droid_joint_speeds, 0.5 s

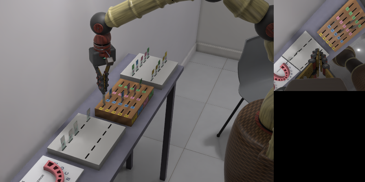R joints -28 29 23 70 0 58 51, 641 320 200, 0 -1 -100, -40 -92 1, 0. Torso joints 282. Base. Camera -284 1226 1083, 52 -63 -57, -76 -65 3

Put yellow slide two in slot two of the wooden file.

[0.19, 0.04, 0.01, -0.03, 0.00, -0.02, 1.20, 1.00, 0.000, 0.000, 0.000, 0.000]
